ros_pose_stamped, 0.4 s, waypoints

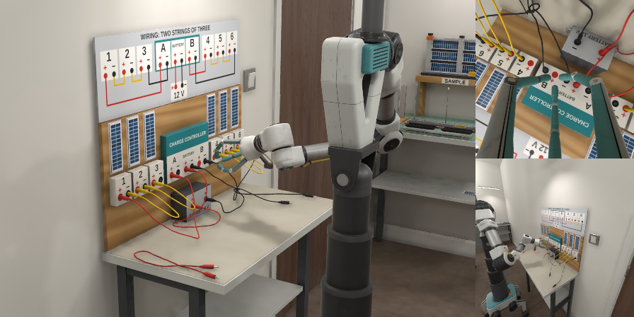R 561 -243 995, 87 -23 -44, 26 97 1, 20, tips 0 -16 199, 14 8 199, -14 8 199. Base. Camera -625 1631 1631, 49 -83 -27, -86 -51 0
pose: {position: {x: 0.5610, y: -0.2435, z: 0.9949}, orientation: {x: 0.116, y: 0.842, z: -0.064, w: 0.523}}
gripper: {position: 0.0197}
thumb: {thumb_x: 0.0000, thumb_y: -0.0160, thumb_z: 0.1994}
index: {index_x: 0.0145, index_y: 0.0084, index_z: 0.1993}
middle: {middle_x: -0.0137, middle_y: 0.0082, middle_z: 0.1990}
base: {forward: 0.0000, left: 0.0000, turn_left: 0.000}

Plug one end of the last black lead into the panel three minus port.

pose: {position: {x: 0.4949, y: -0.3006, z: 0.9898}, orientation: {x: 0.328, y: 0.891, z: -0.107, w: 0.294}}
gripper: {position: 0.0200}
thumb: {thumb_x: 0.0000, thumb_y: -0.0157, thumb_z: 0.1995}
index: {index_x: 0.0149, index_y: 0.0082, index_z: 0.1991}
middle: {middle_x: -0.0142, middle_y: 0.0080, middle_z: 0.1998}
base: {forward: 0.0001, left: -0.0001, turn_left: 0.000}
